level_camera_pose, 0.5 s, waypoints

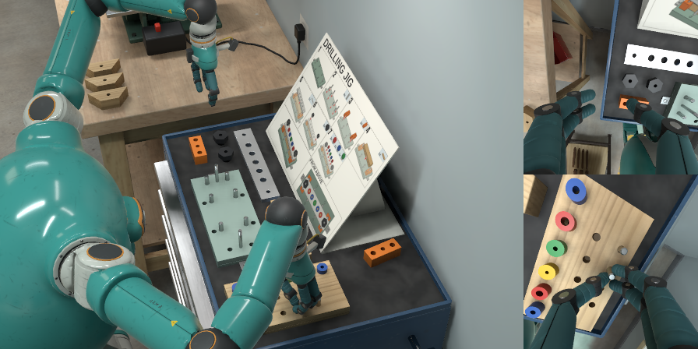R 50 1265 977, 10 99 -3, 71 -10 -69, 0, tips 0 -10 145, 12 10 147, -12 5 145. L -149 1186 1546, 1 100 1, 36 0 -93, 43, tips 0 31 145, 12 -29 147, -12 -29 147. Base. Camera 1313, -1 69 73, 100 2 0
R512816494510599497571490431000t500500500i500500500m500500500 L463796637501600501536500407043t500500500i500500500m500500500 B500500500

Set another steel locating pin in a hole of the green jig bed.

R509807502511599500590489458001t500505498i500493497 L463796637501600501537500407043t500501500
